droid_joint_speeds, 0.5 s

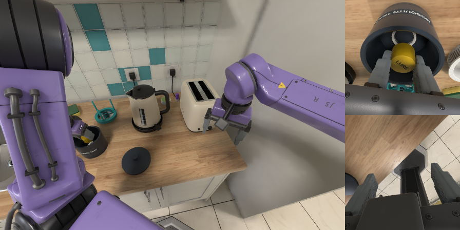R joints 113 20 92 96 72 120 -142, 423 2 1134, 0 0 -100, 0 -100 0, 94. L joints 156 0 -67 134 71 -45 -77, 258 537 1004, 25 10 -96, -38 93 -1, 38. Torso joints 764. Base. Camera 123 36 1482, 63 31 -71, 44 -90 0

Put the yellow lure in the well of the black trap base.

[0.00, 0.00, 0.00, -0.01, 0.00, 0.00, 0.00, 0.00, -0.02, 0.27, 0.12, -0.01, 0.17, 0.28, -0.36, 0.65, 0.000, 0.000, 0.000, 0.000]
